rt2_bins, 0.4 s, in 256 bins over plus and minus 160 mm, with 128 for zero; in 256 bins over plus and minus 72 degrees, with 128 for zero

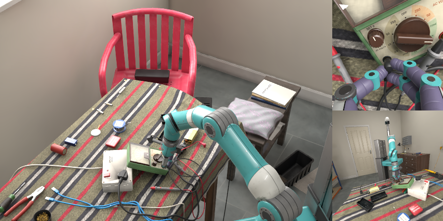R 294 -449 53, 13 -6 -99, -53 -85 -2, 0, tips 0 -7 121, 10 9 123, -10 5 122. Camera 571 796 1430, -17 -74 -65, -97 23 -1

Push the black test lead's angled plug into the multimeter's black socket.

0 132 127 121 129 138 127 255 128 129 127 128 130 130 128 126 126
